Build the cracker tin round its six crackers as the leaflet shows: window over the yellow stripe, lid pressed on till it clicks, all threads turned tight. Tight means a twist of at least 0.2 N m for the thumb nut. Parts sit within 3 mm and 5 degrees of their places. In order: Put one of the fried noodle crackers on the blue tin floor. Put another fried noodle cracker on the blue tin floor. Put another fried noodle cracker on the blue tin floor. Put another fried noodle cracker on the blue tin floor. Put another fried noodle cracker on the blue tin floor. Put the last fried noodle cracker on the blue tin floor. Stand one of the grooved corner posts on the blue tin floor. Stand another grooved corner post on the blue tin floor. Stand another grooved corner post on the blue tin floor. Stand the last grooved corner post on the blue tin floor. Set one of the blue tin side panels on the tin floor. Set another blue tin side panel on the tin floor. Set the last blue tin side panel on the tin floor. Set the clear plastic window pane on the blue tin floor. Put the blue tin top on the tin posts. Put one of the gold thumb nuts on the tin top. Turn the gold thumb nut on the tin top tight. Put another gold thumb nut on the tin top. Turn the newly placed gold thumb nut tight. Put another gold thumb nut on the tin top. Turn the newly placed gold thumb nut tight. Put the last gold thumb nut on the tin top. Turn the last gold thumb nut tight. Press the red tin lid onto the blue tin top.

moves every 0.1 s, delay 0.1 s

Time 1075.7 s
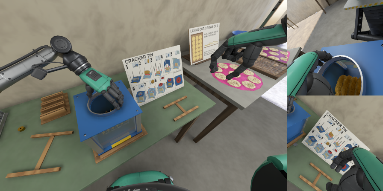C548 R563544319499600500443500582031t515524624i523570625m507570625r490540566l478539559e628532242 L462582317501600496408503539096t518525617i521385619m504384620r487389618l471394601e390547268 E493542

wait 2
L500501500t498483506i500516505m500510502r500502501l500499500
Lt501500500i500500501m500500501r500500501
Lt500501499i500499499m500499499r500499499
Lt499502499i500500499m500499499r500499499l500498499
Lt497502498i500500499m500499498r500498498l500497498
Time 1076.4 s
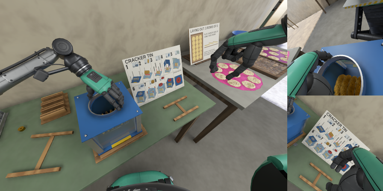C548 R563544319499600500443500582031t515524624i523570625m507570625r490540566l478539559e628532242 L462583317501600496408503539096t519527616i521382618m504382619r487387617l471393600e390548268 E493542

Lt499502498i500498499m500498498r500497498l500497498
Lt498506495i500493494m500493493r500491494l501491493
Lt497509490i500490491m500490491r500487490l499488489
Lt497507491m500492493r501489491
Lt499502497i500496496r501493495
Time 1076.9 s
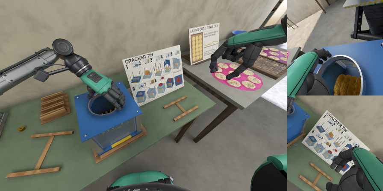C548 R563544319499600500443500582031t515524624i523570625m507570625r490540566l478539559e628532242 L462583317501600496408503539096t516535608i521374610m504373611r487376609l471383592e390548268 E493542

Lt500499501l499496495
Lt501498502l499496495
L500492500
L500480500
R500499501 L500466500
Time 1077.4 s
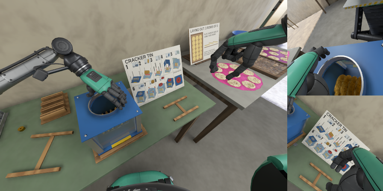C548 R563544319499600500443500582031t515524624i523570625m507570625r490540566l478539559e628532242 L462580317501600496408503539096t515535608i521372608m504371610r488371606l471379588e390547268 E493542

L500455499
L500455500e502482508
L500464500499500500500e502484507
L500478500
L500489500
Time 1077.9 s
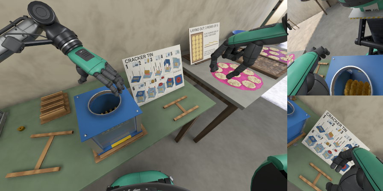C548 R563544319499600500443499582031t515524624i523570625m507570625r490540566l478539559e628532243 L462561317501600495408503539096t515534608i521372608m504371610r488371606l470379588e390540271 E493542

hold
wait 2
Lt500498502i500503503m500502501r500502501
Lt500492508i501510509m501507506r499524509l500505505
Lt501485512i502515512m502514511r500564502l503539518
Lt498481512i502519512m502514511r501579474l507573501
